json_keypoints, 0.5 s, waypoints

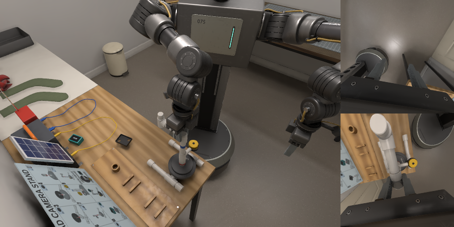R 599 -15 1014, 0 -1 -100, -91 40 0, 27. L 480 374 944, 0 0 -100, 95 -31 0, 60. Base. Camera 1012 90 1587, -64 -23 -73, -31 95 -2
{"right": {"points": [598.9, -13.7, 1133.7, 620.0, -24.1, 1013.7, 577.2, -5.2, 1013.7]}, "left": {"points": [479.9, 373.9, 1063.6, 517.9, 361.6, 943.6, 441.6, 386.4, 943.7]}, "base": [0.0, 0.0, 0.000]}

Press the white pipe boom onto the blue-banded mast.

{"right": {"points": [598.6, -13.8, 1127.5, 607.9, -19.1, 1007.5, 588.5, -10.5, 1007.5]}, "left": {"points": [479.8, 373.8, 1063.6, 517.9, 361.6, 943.6, 441.6, 386.3, 943.7]}, "base": [-0.1, 0.0, 0.000]}
